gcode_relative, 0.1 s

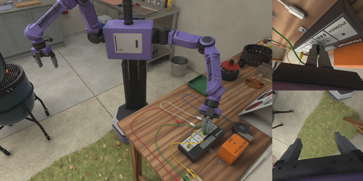R 389 -466 1097, 0 0 -100, 0 100 0, 94. L 655 468 916, 60 -18 -78, 30 96 1, 11. Base. Camera 1211 201 1644, -75 -11 -65, -12 99 -3

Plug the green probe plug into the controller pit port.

T2 G91 G1 X0.0 Y0.0 Z0.0 A0.0 B0.0 C0.0 S0.0
